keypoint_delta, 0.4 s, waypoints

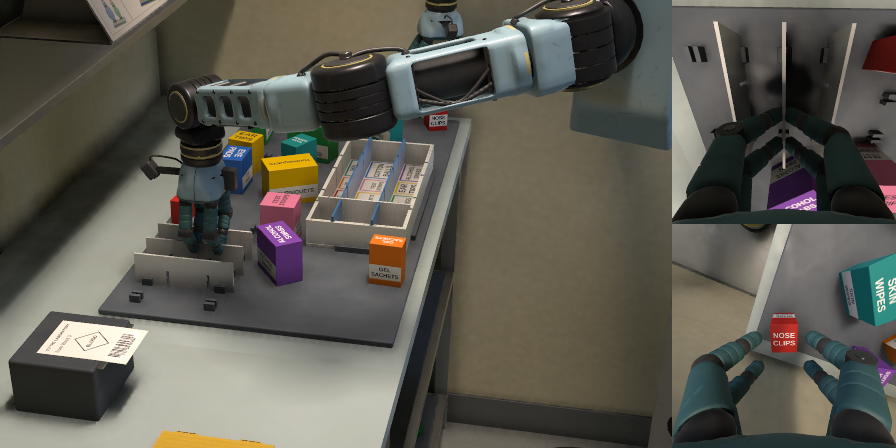R 198 696 2037, -1 100 0, -98 -1 -19, 44, tips 19 -30 131, 19 30 131, -19 31 131, -19 -31 131. L -188 752 1443, 0 100 0, 20 0 98, 0, tips 19 6 130, 19 -7 130, -19 -7 130, -19 7 130. Base. Camera 810, 0 45 89, 100 0 0

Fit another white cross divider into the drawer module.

R500500500504500501496500499t500499500i500500500m500501500r500499499 L505440505t500487493i500521488m500521488r500480489 B500500500
